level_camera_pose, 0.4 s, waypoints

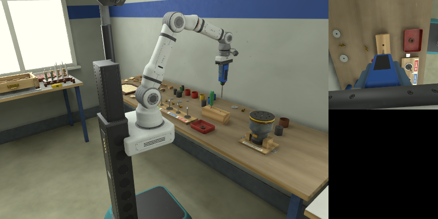R 358 397 1471, 1 100 0, -79 1 -62, 42. Base. Camera 1484, -1 39 92, 100 4 0
R590599618501600500421501438042 B500500500

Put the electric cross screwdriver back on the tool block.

R589620618501600500421501438032
